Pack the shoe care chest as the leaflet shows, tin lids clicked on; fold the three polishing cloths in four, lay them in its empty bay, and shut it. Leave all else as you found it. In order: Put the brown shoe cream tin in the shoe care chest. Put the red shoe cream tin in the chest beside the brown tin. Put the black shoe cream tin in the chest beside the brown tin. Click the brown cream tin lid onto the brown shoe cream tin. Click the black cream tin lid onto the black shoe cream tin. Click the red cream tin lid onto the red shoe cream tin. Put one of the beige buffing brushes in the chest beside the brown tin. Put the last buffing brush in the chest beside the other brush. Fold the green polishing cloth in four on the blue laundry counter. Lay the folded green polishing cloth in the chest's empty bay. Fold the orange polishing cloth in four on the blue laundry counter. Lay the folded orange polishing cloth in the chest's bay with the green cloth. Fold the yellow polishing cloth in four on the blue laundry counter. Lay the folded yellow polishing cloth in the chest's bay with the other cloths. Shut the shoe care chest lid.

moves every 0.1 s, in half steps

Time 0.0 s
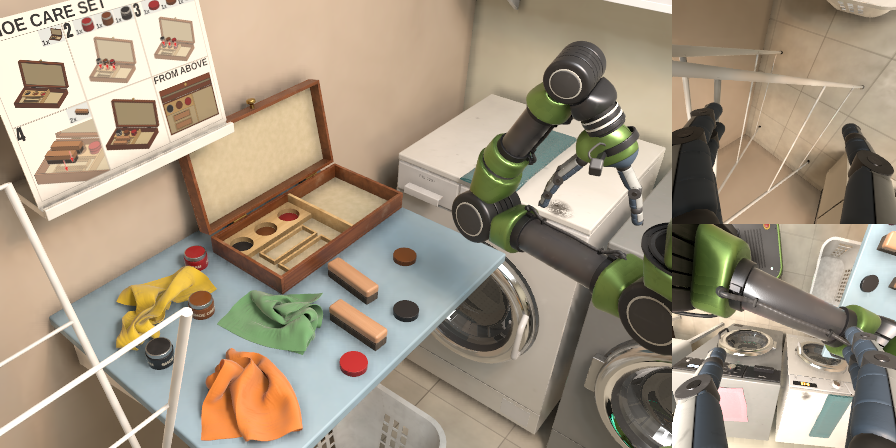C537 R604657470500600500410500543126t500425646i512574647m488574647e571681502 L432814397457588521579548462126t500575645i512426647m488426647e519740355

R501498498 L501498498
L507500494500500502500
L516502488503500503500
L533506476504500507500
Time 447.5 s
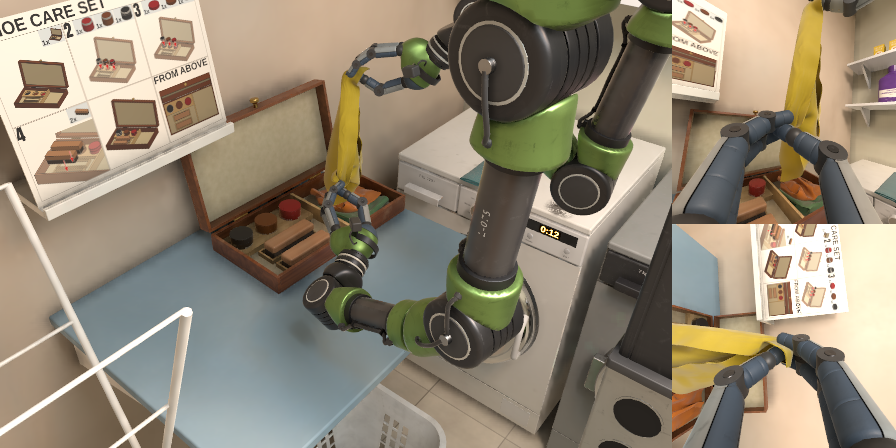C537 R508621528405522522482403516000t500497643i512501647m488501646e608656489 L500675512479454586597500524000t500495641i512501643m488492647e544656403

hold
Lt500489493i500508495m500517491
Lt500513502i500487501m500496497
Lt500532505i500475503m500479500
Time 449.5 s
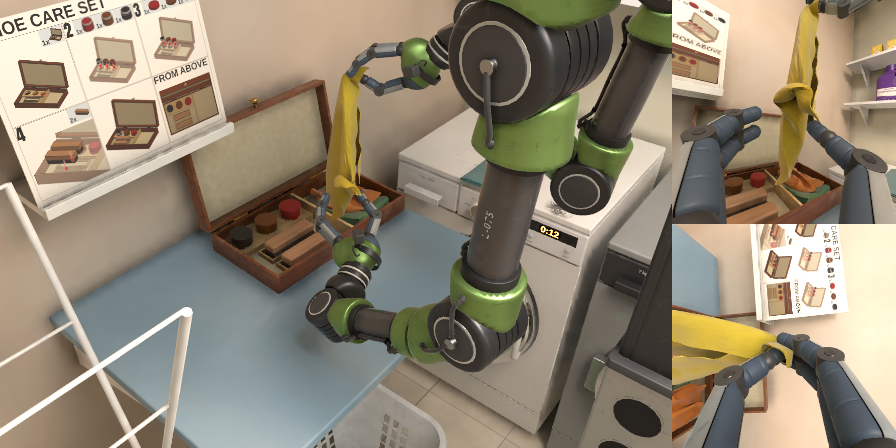C537 R508621528405522522482403516000t500497643i512501647m488501646e608656489 L501678507479454586597500524050t500534645i512468646m488467647e545656402

L506514480
L504512483
L505508486
L504504491
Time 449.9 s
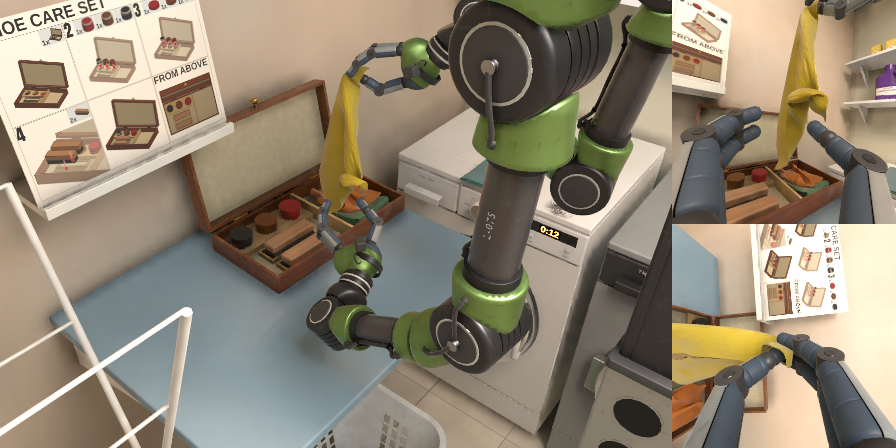C537 R508621528405522522482403516000t500497643i512501647m488501646e608656489 L502680504479454586597500524050t500534645i512468646m488467647e545656401

hold
hold
hold
hold
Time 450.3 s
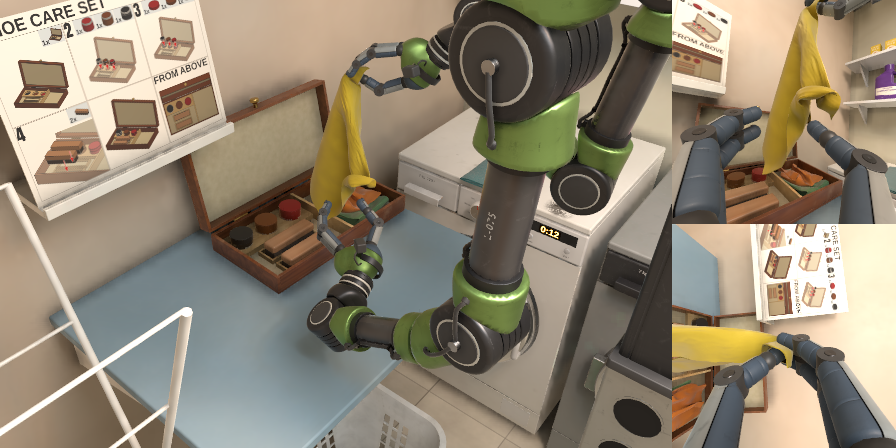C537 R508621528405522522482403516000t500497643i512501647m488501646e608656489 L502680504479454586597500524050t500534645i512468646m488467647e546656401

hold
hold
hold
hold
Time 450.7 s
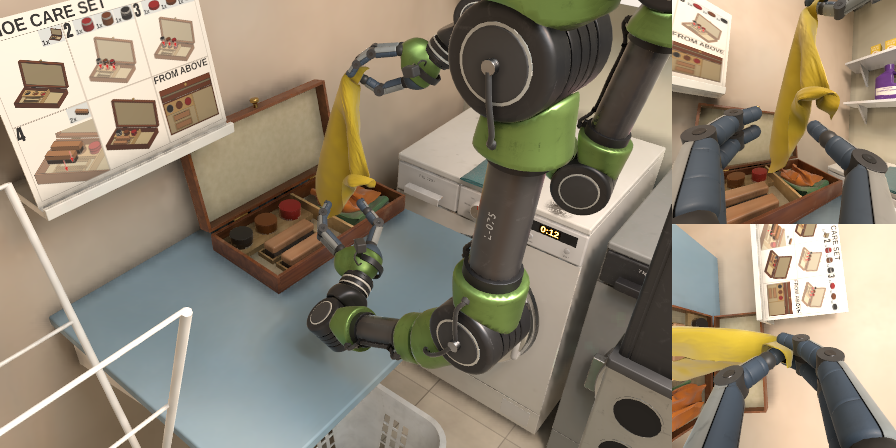C537 R508621528405522522482403516000t500497643i512501647m488501646e608656489 L502680504479454586597500524050t500534645i512468646m488467647e546656401

hold
hold
hold
hold
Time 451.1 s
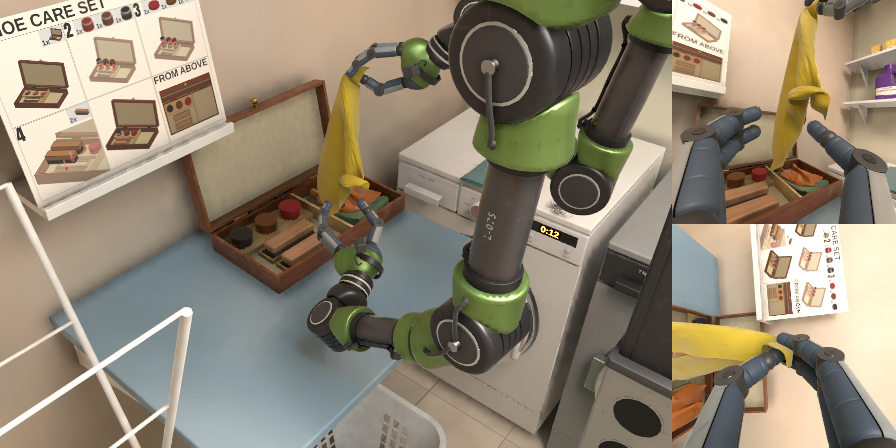C537 R508621528405522522482403516000t500497643i512501647m488501646e608656489 L502680504479454586597500524050t500534645i512468646m488467647e546656401

hold
hold
hold
hold
